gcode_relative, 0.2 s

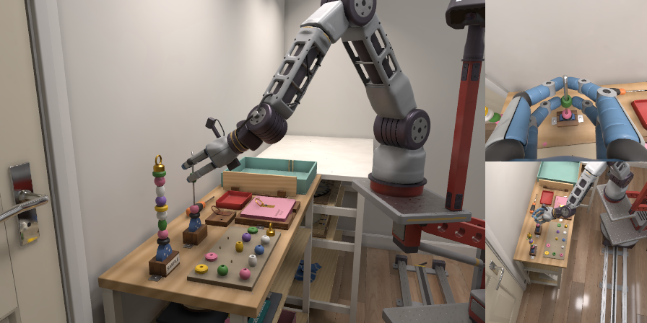R 940 130 978, 75 -39 -54, -46 -89 0, 0, tips 18 -9 144, 18 6 143, -18 15 146, -18 -15 146. Base. Camera 899 1130 1243, -9 -97 -24, -100 10 -1

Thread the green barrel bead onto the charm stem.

G91 G1 X0.0 Y0.0 Z-34.3
